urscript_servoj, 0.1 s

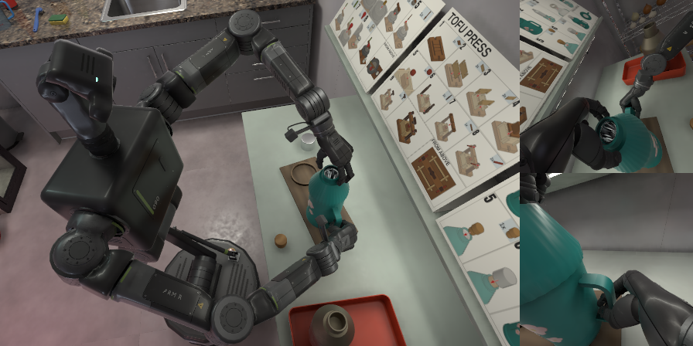R joints 65 11 -92 57 -72 20 -163, 553 112 895, -24 67 -71, 94 34 0, 0, tips 14 40 123, 24 49 125, 6 49 125, -10 41 61, -21 40 55. L joints 115 49 -120 103 93 -40 18, 510 179 1088, 0 0 -100, -80 59 0, 63, tips 15 -8 125, 24 -86 125, 6 -86 125, -10 -40 66, -22 -39 59. Torso joints 385. Base. Camera 445 -368 1849, -15 56 -82, 98 17 -7
servoj([1.1277, 0.1990, -1.5985, 1.0014, -1.2607, 0.3463, -2.8494]) # right
rq_move(255) # right
set_thumb([0.014, 0.040, 0.123]) # right
set_index([0.024, 0.049, 0.125]) # right
set_middle([0.006, 0.049, 0.125]) # right
set_ring([-0.010, 0.041, 0.061]) # right
set_little([-0.021, 0.040, 0.055]) # right
servoj([2.0009, 0.8550, -2.0920, 1.7972, 1.6177, -0.7066, 0.3084]) # left
rq_move(88) # left
set_thumb([0.015, -0.008, 0.125]) # left
set_index([0.024, -0.086, 0.125]) # left
set_middle([0.006, -0.086, 0.125]) # left
set_ring([-0.010, -0.040, 0.066]) # left
set_little([-0.022, -0.039, 0.059]) # left
set_torso([0.385])
set_base([0.000, 0.000, 0.0000])

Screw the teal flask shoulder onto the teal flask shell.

servoj([1.1258, 0.1972, -1.5966, 0.9978, -1.2596, 0.3470, -2.8533]) # right
set_thumb([0.014, 0.043, 0.123]) # right
set_index([0.024, 0.045, 0.124]) # right
set_middle([0.006, 0.045, 0.124]) # right
set_ring([-0.010, 0.041, 0.060]) # right
set_little([-0.021, 0.040, 0.056]) # right
servoj([1.9583, 0.8385, -2.0145, 1.8877, 1.2634, -0.8904, 0.9096]) # left
rq_move(89) # left
set_little([-0.020, -0.039, 0.059]) # left
